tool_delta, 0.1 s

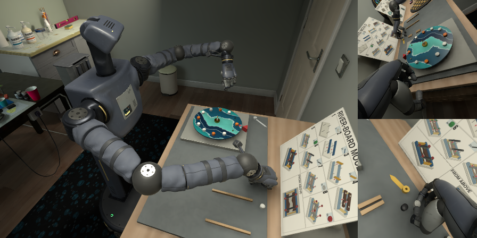R 284 733 463, -2 99 10, 98 0 20, 3, tips 18 33 106, 18 59 108, 7 43 64, -10 41 57, -22 41 52. L 228 613 991, 0 100 0, -3 0 100, 14, tips 18 -27 106, 17 -67 107, 7 -43 74, -10 -40 66, -21 -40 60. Base. Camera 742, -3 64 77, 100 5 0

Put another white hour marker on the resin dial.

R503501490500500500497t500502499i500496498m500501499r500501499l500500500 L500500500500500500499t500500500i500500500m500500500l500500500 B500500500
